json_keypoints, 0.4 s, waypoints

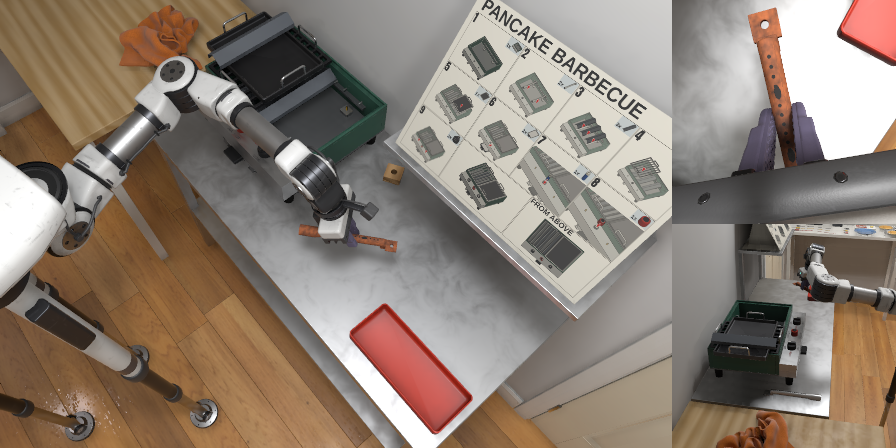R 590 -446 143, 15 -31 -94, -90 -43 0, 17. Base. Camera 158 -706 1133, 39 27 -88, 58 -82 0
{"arm": {"points": [571.9, -409.1, 256.2, 606.4, -438.1, 143.5, 573.1, -453.9, 143.4]}, "base": [0.0, 0.0, 0.000]}

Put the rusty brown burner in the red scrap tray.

{"arm": {"points": [511.0, -529.4, 211.2, 526.8, -569.0, 98.6, 506.9, -571.6, 98.5]}}
